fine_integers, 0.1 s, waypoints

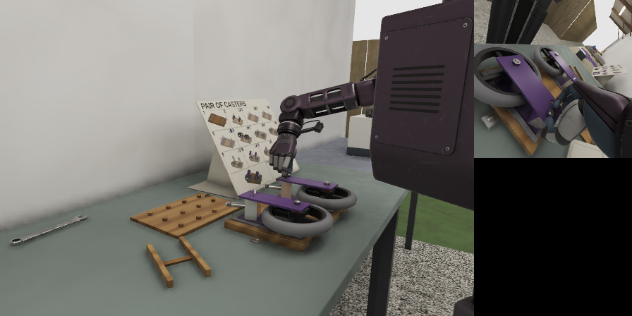R 500 -42 74, 0 1 -100, -69 72 1, 11, tips 14 23 91, 14 56 92, 6 37 62, -9 34 55, -18 33 50. Base. Camera -223 436 307, 89 -41 -21, -41 -91 1
50024,-4160,7360,-11638,29138,143,1090,1439,2281,9056,1438,5569,9160,558,3692,6238,-857,3361,5538,-1777,3280,4987,0,0,0

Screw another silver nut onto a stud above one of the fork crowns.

49957,-4287,7441,-11877,29050,28,1157,1343,2217,9051,1500,5596,9165,559,3644,6164,-864,3352,5538,-1830,3284,4929,-10,-6,-1
